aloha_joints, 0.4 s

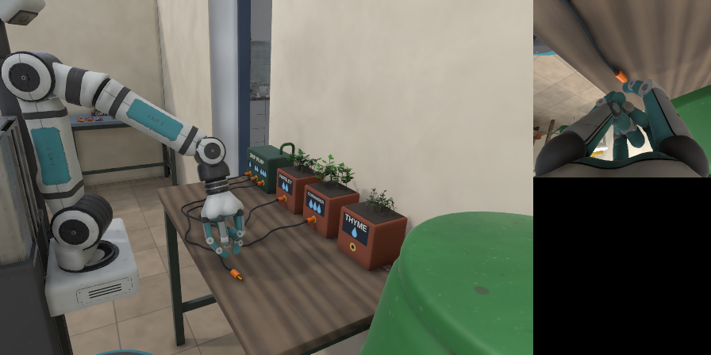R joints 21 -13 135 -25 50 74, 378 -204 868, 7 -37 -93, 16 -91 37, 23, tips 0 32 89, 14 -4 147, -8 -14 107, 3 -11 123, -13 -4 147. Torso joints 460. Base. Camera 95 -908 1338, 45 83 -34, 88 -47 2
[0.358, -0.233, 2.353, -0.431, 0.868, 1.298, 0.15, 0.000, 0.032, 0.089, 0.014, -0.004, 0.147, -0.008, -0.014, 0.107, 0.003, -0.011, 0.123, -0.013, -0.004, 0.147, 0.460, 0.000, 0.000, 0.000]

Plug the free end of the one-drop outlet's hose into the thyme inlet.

[0.427, -0.132, 2.365, -0.323, 0.775, 1.178, 0.20, 0.000, 0.028, 0.100, 0.014, -0.004, 0.147, -0.013, -0.017, 0.093, 0.013, -0.018, 0.106, -0.013, -0.004, 0.146, 0.460, 0.000, 0.000, 0.000]
